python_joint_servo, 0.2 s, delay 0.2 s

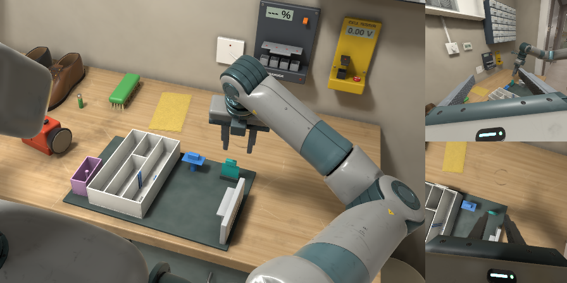R joints 68 31 -59 108 -123 102 59, 672 -148 142, 36 3 -93, 7 -100 -1, 45. L joints 13 40 32 135 -82 71 -11, 498 302 363, 64 -76 -7, -76 -65 3, 128. Torso joints 773. Base. Camera -114 -241 806, 75 15 -64, 23 -97 5
right.servo_j([1.181, 0.544, -1.028, 1.878, -2.151, 1.784, 1.024])
right.gripper.move(0.045)
left.servo_j([0.231, 0.699, 0.560, 2.351, -1.424, 1.241, -0.195])
left.gripper.move(0.128)
torso.move(0.773)
base.move(0.000, 0.000, 0.000)

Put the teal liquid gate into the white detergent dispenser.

right.servo_j([1.193, 0.483, -1.137, 1.769, -2.199, 1.745, 1.177])
left.servo_j([0.229, 0.697, 0.561, 2.352, -1.423, 1.241, -0.197])
